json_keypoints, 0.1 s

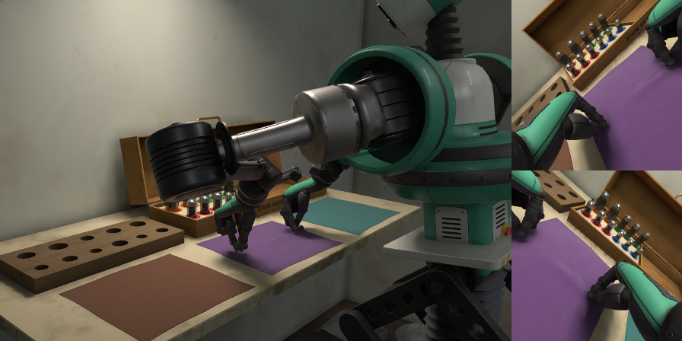R 427 -75 803, -3 6 -100, 98 18 -2, 0, tips 13 49 123, 23 45 124, 6 56 124, -10 40 63, -21 39 57. L 426 125 805, -1 -5 -100, -98 18 0, 0, tips 15 -48 124, 25 -45 124, 8 -54 125, -10 -40 61, -21 -39 55. Base. Camera -318 892 1209, 66 -72 -21, -73 -68 2
{"right": {"points": [430.4, -82.0, 922.4, 417.3, -76.7, 802.9, 437.0, -73.1, 802.5], "thumb": [12.8, 49.5, 122.9], "index": [23.1, 44.6, 123.7], "middle": [5.8, 56.4, 124.3], "ring": [-9.5, 40.2, 62.7], "little": [-20.8, 39.1, 56.7]}, "left": {"points": [426.3, 130.6, 924.6, 415.7, 126.4, 804.8, 435.4, 122.8, 804.8], "thumb": [14.7, -47.6, 123.5], "index": [24.9, -45.0, 123.9], "middle": [8.1, -54.1, 124.8], "ring": [-9.7, -40.0, 60.7], "little": [-20.9, -39.3, 54.7]}, "base": [0.0, 0.0, 0.000]}

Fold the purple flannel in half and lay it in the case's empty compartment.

{"right": {"points": [430.1, -82.5, 928.1, 416.9, -77.1, 808.5, 436.6, -73.6, 808.2], "thumb": [18.0, 73.9, 110.6], "index": [18.8, 34.0, 118.2], "middle": [5.3, 44.2, 118.6], "ring": [-9.5, 40.2, 60.0], "little": [-20.1, 40.0, 54.2]}, "left": {"points": [426.3, 130.9, 930.1, 415.7, 126.7, 810.2, 435.4, 123.1, 810.3], "thumb": [17.0, -63.5, 115.7], "index": [20.2, -39.5, 121.1], "middle": [5.8, -45.3, 120.5], "ring": [-9.8, -40.1, 58.5], "little": [-20.7, -39.4, 53.3]}}
